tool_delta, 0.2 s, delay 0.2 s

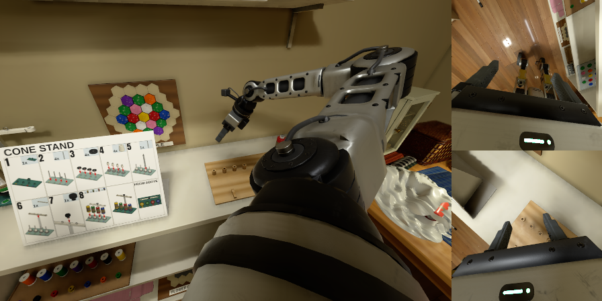R -11 331 576, -49 84 22, 41 0 91, 65. L -334 225 -97, 0 100 0, 41 0 91, 110. Base. Head -66 35. Camera 536, 0 58 81, 100 0 0

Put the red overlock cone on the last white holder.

R502499502500500500500 L501500501500500500500 B461502470 E501500
